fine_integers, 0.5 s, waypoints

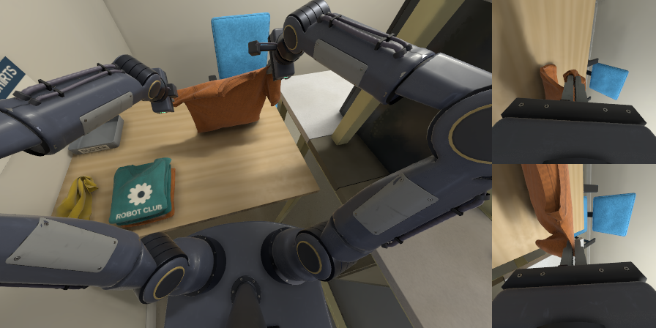R 581 -131 294, 69 12 -71, 70 12 70, 3. L 549 212 227, 70 8 -71, 71 7 70, 3. Base. Head -5 58. Camera 41 -6 586, 53 -5 -85, -9 -100 0
58062,-13050,29415,16237,19361,7915,317,54918,21156,22742,16875,18699,7745,258,0,0,0,-858,10130

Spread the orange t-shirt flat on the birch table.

52995,-13618,25415,16875,20101,6992,604,50847,20503,18742,17412,19583,6918,0,29,-40,1,-860,10129
